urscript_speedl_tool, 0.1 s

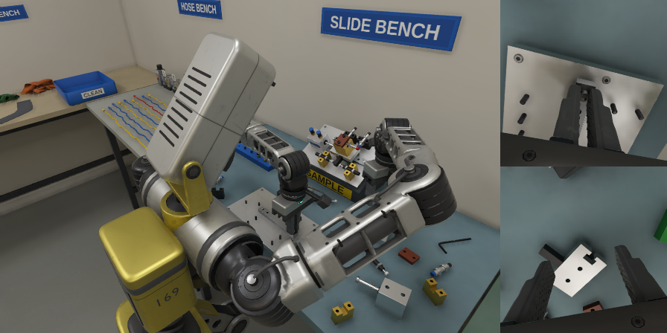R 329 572 672, 0 100 0, 94 0 34, 62. L 79 617 612, 0 100 0, -76 0 -65, 9. Base. Camera 659, -3 55 83, 100 6 0

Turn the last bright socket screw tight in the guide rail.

speedl(in_tool([0.000, 0.000, 0.000, 0.00, 0.00, 0.00]), a=5) # right
rq_move(111) # right
speedl(in_tool([0.000, 0.000, 0.000, 0.00, 0.00, 0.00]), a=5) # left
rq_move(211) # left
set_base([0.000, 0.000, 0.00])
